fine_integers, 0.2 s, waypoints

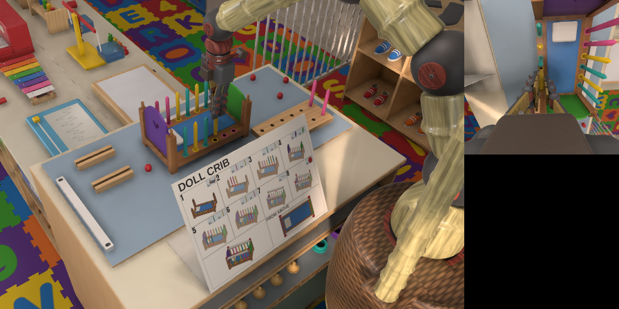R 667 155 174, 1 0 -100, 100 9 1, 9. Base. Camera -225 736 1037, 58 -42 -70, -55 -84 5
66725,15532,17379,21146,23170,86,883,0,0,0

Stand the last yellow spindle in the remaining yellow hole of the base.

66713,15563,13854,21170,23186,65,0,13,-100,-2
